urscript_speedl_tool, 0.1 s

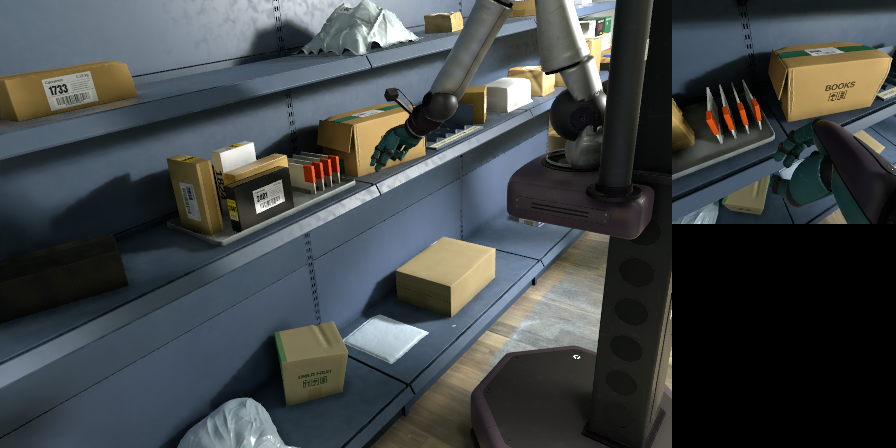R 68 386 1283, -59 80 -4, -8 0 100, 17, tips 15 30 124, 24 62 125, 6 62 125, -10 40 66, -21 39 60. Base. Camera 1258, -4 39 92, 99 10 0

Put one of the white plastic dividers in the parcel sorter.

speedl(in_tool([0.047, 0.084, 0.054, -0.46, 0.62, 0.41]), a=5)
rq_move(210)
set_thumb([0.000, 0.000, 0.000])
set_index([0.000, 0.009, 0.002])
set_middle([0.000, 0.000, 0.000])
set_ring([0.000, 0.000, 0.000])
set_little([0.000, 0.000, 0.000])
set_base([0.000, 0.000, 0.00])
